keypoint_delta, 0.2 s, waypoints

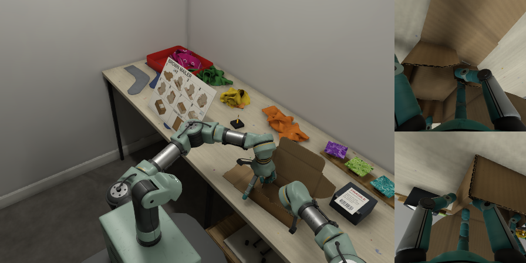R 424 924 680, 43 82 38, -56 -8 82, 26, tips 0 -18 147, 10 7 148, -19 26 148. L 301 945 840, 17 98 13, -29 -7 95, 76, tips 0 -4 139, 103 -57 122, -16 -6 146. Base. Camera 984, 2 63 77, 100 -3 0

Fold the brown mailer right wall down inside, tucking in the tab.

R507491500491497517505499491t500499499i495494497m500500500 L500506501497501494495499503t500486489i500502501m516514490 B500500500
